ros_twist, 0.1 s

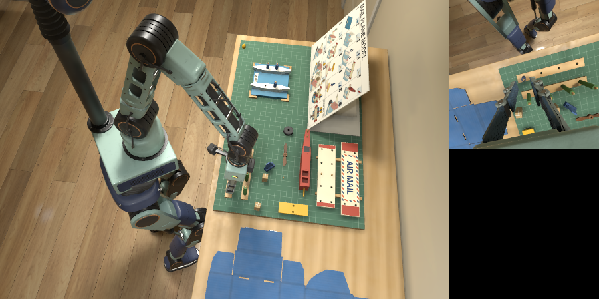R 226 -238 949, -9 7 -99, 56 83 0, 32. Base. Camera -35 -756 2176, 21 45 -87, 90 -44 -1

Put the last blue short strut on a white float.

twist: {linear: {x: -0.010, y: 0.008, z: -0.112}, angular: {x: 0.00, y: 0.00, z: 0.00}}
gripper: {position: 0.032}
cmd_vel: {linear: {x: 0.000, y: 0.000}, angular: {z: 0.00}}
